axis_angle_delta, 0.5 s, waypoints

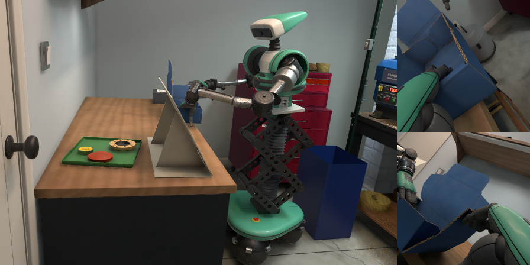R 439 -201 934, 59 50 -64, 48 42 77, 83, tips 15 -1 126, 20 96 127, 4 100 126, -12 99 122, -28 99 105. L 519 119 846, 4 -6 -100, 6 100 -6, 96, tips 15 34 109, 21 -127 110, 4 -127 111, -12 -128 108, -30 -123 86. Base. Camera 854 1798 1303, -22 -93 -28, -98 20 8

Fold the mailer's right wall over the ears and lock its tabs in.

right position: 1.5 6.4 2.3; rotation: -0.46 0.30 0.83 17.2; gripper: 2.8; thumb: 0.0 1.6 -0.2; index: 0.1 -1.6 -0.2; middle: 0.0 -2.0 0.0; ring: 0.0 -1.9 0.0; little: -0.1 -1.2 0.4
left position: 0.0 0.2 -1.3; rotation: 1.00 0.07 0.00 1.2; thumb: 0.0 0.0 -0.1; index: 0.0 0.0 0.0; middle: 0.0 -0.1 0.0; ring: 0.0 0.0 0.0; little: 0.0 0.0 0.0
base: 0.0 0.0 0.0
